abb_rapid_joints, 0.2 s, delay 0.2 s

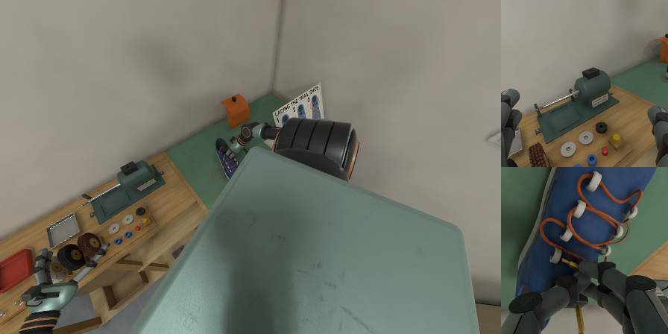R joints -15 50 81 75 -43 -115, 447 -492 914, 50 21 -84, -11 98 18, 0, tips 0 -2 143, 12 3 145, -12 2 145. L joints 5 12 87 86 -53 -1, 590 133 1074, 62 -76 -19, -78 -59 -20, 126, tips 0 75 145, 12 -74 147, -12 -74 147. Torso joints 901. Base. Head -62 57. Camera 86 -63 1649, 25 -48 -84, -89 -46 0
T_ROB_R: MoveAbsJ [-15.1,49.5,81.2,75.4,-42.7,-114.6], vmax, fine, tool0;
T_ROB_R: g_MoveTo 0.0;
T_ROB_R: Set_thumb [0.0,-2.3,143.2];
T_ROB_R: Set_index [11.5,2.9,145.4];
T_ROB_R: Set_middle [-11.5,1.8,145.2];
T_ROB_L: MoveAbsJ [4.8,11.8,87.0,86.4,-52.8,-1.2], vmax, fine, tool0;
T_ROB_L: g_MoveTo 126.1;
T_ROB_L: Set_thumb [0.0,75.1,145.4];
T_ROB_L: Set_index [11.5,-74.1,146.5];
T_ROB_L: Set_middle [-11.5,-74.1,146.5];
Set_torso [901.2];
Set_base [0.0,0.0,0.0];
Set_head [-62.4,57.2];

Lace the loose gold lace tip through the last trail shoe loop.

T_ROB_R: MoveAbsJ [-15.2,49.9,78.1,78.9,-41.9,-119.0], vmax, fine, tool0;
T_ROB_R: Set_thumb [0.0,13.2,133.9];
T_ROB_R: Set_index [11.5,-10.6,138.3];
T_ROB_R: Set_middle [-11.5,-10.9,138.4];
T_ROB_L: MoveAbsJ [4.8,11.8,86.9,86.4,-52.9,-1.3], vmax, fine, tool0;
Set_head [-62.3,57.2];
